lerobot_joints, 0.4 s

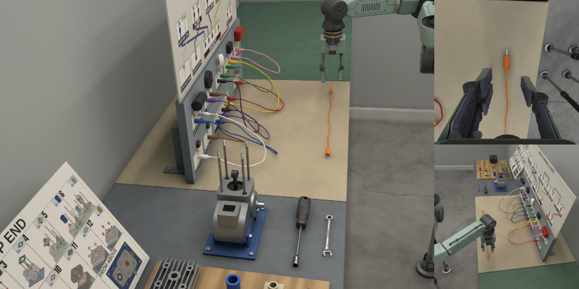R joints 95 97 -78 127 103 -95 122, 547 -190 75, 0 0 -100, -100 -2 0, 44. Torso joints 610. Base. Camera 513 1501 812, 24 -82 -52, -97 -23 -8
{"j1.pos": 94.9, "j2.pos": 97.3, "j3.pos": -78.2, "j4.pos": 127.0, "j5.pos": 103.0, "j6.pos": -95.0, "j7.pos": 122.3, "grip.pos": 37, "t1.pos": 610.1, "forward.pos": 0.0, "left.pos": 0.0, "turn_left.pos": 0.0}

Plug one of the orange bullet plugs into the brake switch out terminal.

{"j1.pos": 95.2, "j2.pos": 94.9, "j3.pos": -82.0, "j4.pos": 128.1, "j5.pos": 98.8, "j6.pos": -93.3, "j7.pos": 122.4, "grip.pos": 17, "t1.pos": 610.1, "forward.pos": 0.2, "left.pos": 0.0, "turn_left.pos": 0.0}
